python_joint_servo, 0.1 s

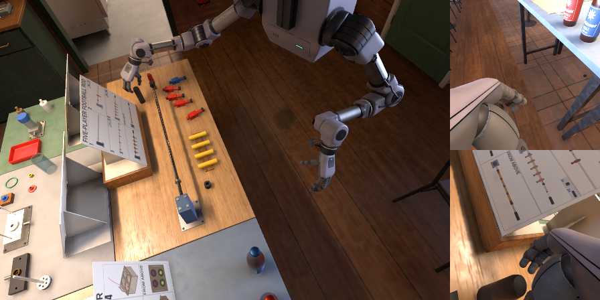R joints 29 43 62 48 -61 -38, 567 -635 966, 5 -21 -98, 97 23 0, 48, tips 15 15 124, 23 78 125, 5 78 125, -11 40 66, -27 38 59. L joints -36 23 135 0 -74 98, 301 345 915, 29 -42 -86, -35 -88 31, 96, tips 15 12 123, 26 -105 124, 5 -106 125, -16 -106 122, -40 -102 103. Torso joints 536. Base. Camera 804 580 1873, -29 -49 -82, -76 64 -11
right.servo_j([0.514, 0.750, 1.085, 0.846, -1.061, -0.672])
right.gripper.move(0.048)
right.move_thumb(0.015, 0.015, 0.124)
right.move_index(0.023, 0.078, 0.125)
right.move_middle(0.005, 0.078, 0.125)
right.move_ring(-0.011, 0.040, 0.066)
right.move_little(-0.027, 0.038, 0.059)
left.servo_j([-0.623, 0.400, 2.350, -0.003, -1.293, 1.706])
left.gripper.move(0.096)
left.move_thumb(0.015, 0.012, 0.123)
left.move_index(0.026, -0.105, 0.124)
left.move_middle(0.005, -0.106, 0.125)
left.move_ring(-0.016, -0.106, 0.122)
left.move_little(-0.040, -0.102, 0.103)
torso.move(0.536)
base.move(0.000, 0.000, 0.000)

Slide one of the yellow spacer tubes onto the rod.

right.servo_j([0.508, 0.770, 1.214, 0.822, -1.151, -0.571])
right.move_ring(-0.012, 0.040, 0.065)
right.move_little(-0.027, 0.038, 0.060)
left.servo_j([-0.625, 0.406, 2.350, -0.002, -1.291, 1.711])
